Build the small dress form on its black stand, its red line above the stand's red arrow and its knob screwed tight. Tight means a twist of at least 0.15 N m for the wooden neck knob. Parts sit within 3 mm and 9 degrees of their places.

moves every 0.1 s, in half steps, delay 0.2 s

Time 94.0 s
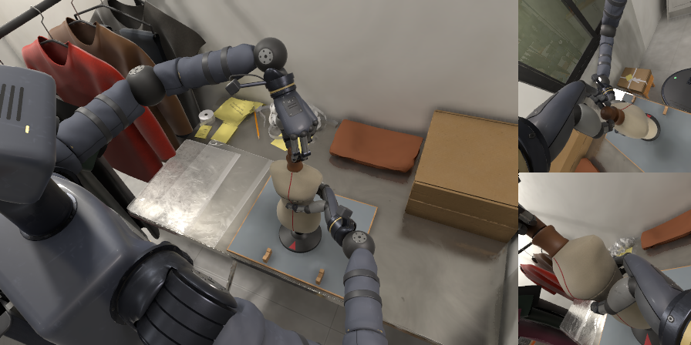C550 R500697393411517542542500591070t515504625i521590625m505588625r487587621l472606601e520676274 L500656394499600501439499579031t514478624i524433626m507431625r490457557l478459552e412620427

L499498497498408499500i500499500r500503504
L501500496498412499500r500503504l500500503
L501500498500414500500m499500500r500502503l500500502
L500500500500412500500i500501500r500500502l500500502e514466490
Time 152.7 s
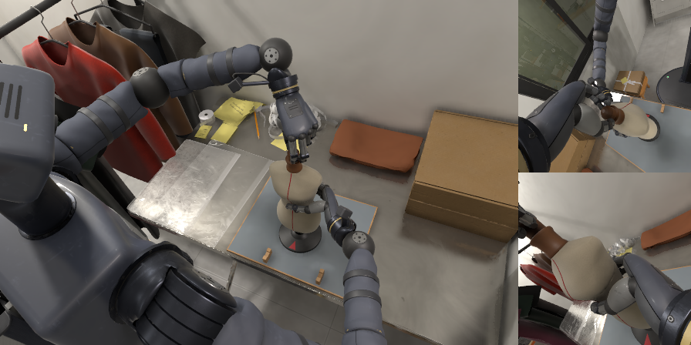C550 R500697393411517542542499591070t515504624i521589625m505588625r487586621l472606601e520676274 L500656394499600500452500588028t515475625i525432625m506433626r490457556l478458551e413620427

L499498497498408499500r500501506l501501505e458452518
L501498496500412500500r500501503
L501500498500414500500r500500502l500500503e492456499
L501500498500412500500r500500502
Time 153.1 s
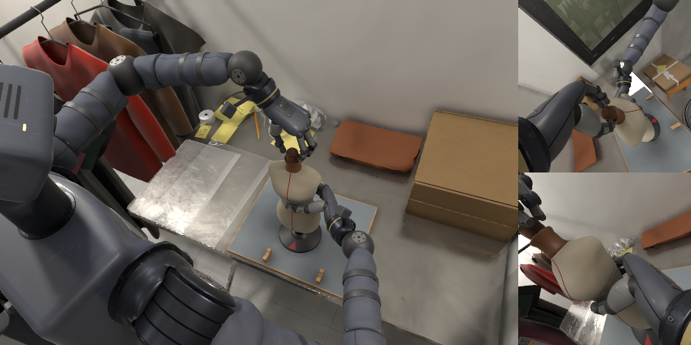C550 R499697393411517542542499591070t515504624i521589625m505588625r487586621l472606601e520676274 L500656394499600500407500536035t515479625i524428626m506428626r490459563l479461556e403611431

L500500500500408500500l500500502
L500498500500406500500r500500502
L500500500500398500500
L503498499500392500500
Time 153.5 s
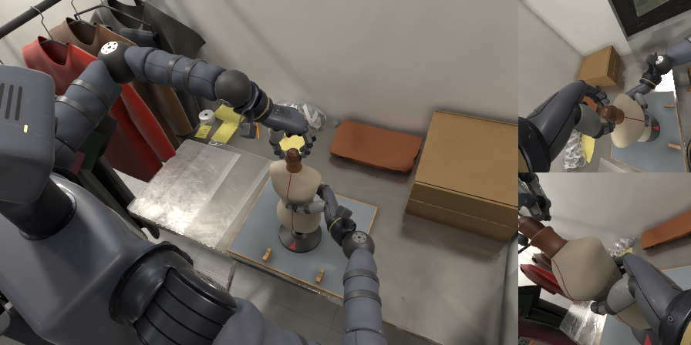C550 R500697393411517542542499591070t515504624i521589625m505588625r487586621l472606601e520676274 L500656394500600500404500473036t515479625i524428626m506428626r490459565l478461558e408604428

L503498499500388500500
L501500498502402501500e573490444
L498500499502442501500
hold
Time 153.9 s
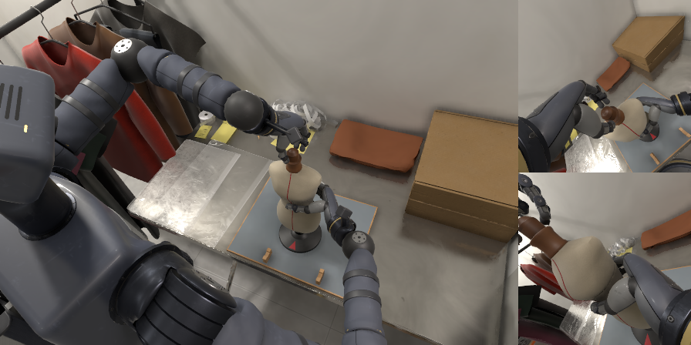C550 R500697393411517542542499591070t515504624i521589625m505588625r487586621l472606601e520676274 L500656394501600499450500413036t515479625i524428626m506428626r490459566l478460559e423602418

hold
hold
hold
L501500496
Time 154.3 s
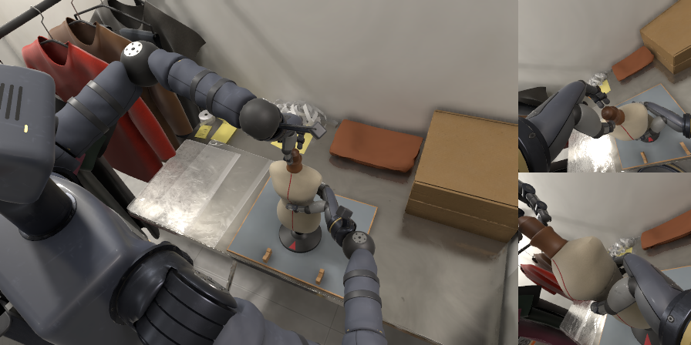C550 R500697393411517542542499591070t515504624i521589625m505588625r487586621l472606601e520676274 L500656394501600500465500406036t515479625i524428626m506428626r490459566l478460559e424601416

hold
hold
L497500501
Rt504519499m499494499
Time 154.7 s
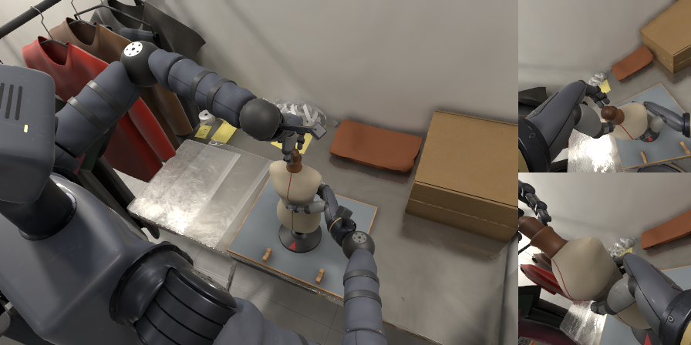C550 R500697393411517542542499591070t515504624i521589625m505588625r487586621l472606601e520676274 L500656393500600500465500406036t515479625i524428626m506428626r490459566l478460559e424601416

hold
hold
L499500497
Lt500499500i500501500m501501500
L498500499t500494500i500505500m501505500
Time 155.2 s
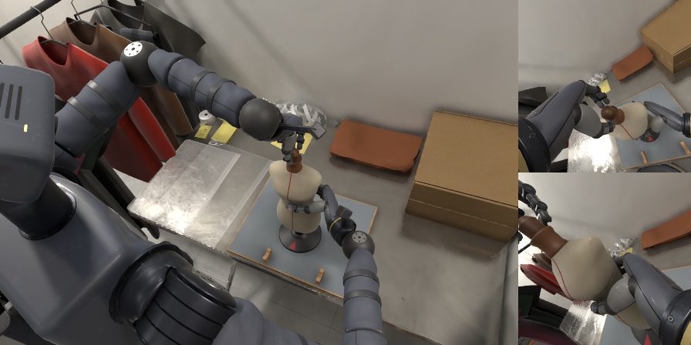C550 R500697393411517542542499591070t515504624i521589625m504588625r487586621l472606601e520676274 L500656393500600500465500406036t515479625i524428626m506428626r490459566l478460559e424601416

hold
Lt500495500i500506500m500506500
Lt500495500i500506500m500506500
Lt500495500i500506500m500506500
Lt500498499i500502499m500501499
